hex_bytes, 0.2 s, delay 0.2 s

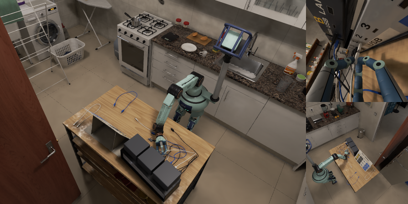R 172 1506 882, 15 6 -99, 13 99 8, 3, tips 0 -14 146, 9 4 145, -1 6 142. Base. Camera 1574, 4 72 69, 100 -6 0

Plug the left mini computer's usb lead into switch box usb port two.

80880880780680B7F2EEE8007CD82283F82083F7C681D83C800800800
